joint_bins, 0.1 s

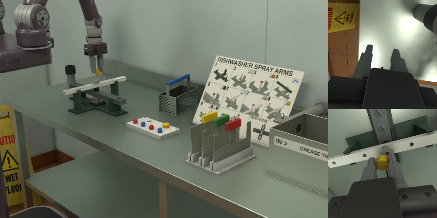R joints -18 30 36 91 -1 23 113, 419 -75 954, 0 -1 -100, -100 8 0, 26. L joints 23 35 27 103 1 15 -23, 386 327 939, 0 0 -100, 0 -100 0, 38. Torso joints 820. Base. Camera -827 -1891 1494, 64 70 -32, 73 -68 -2

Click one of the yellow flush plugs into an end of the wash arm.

116 134 127 122 125 129 141 0 128 128 128 128 128 128 128 102 128 128 128 128
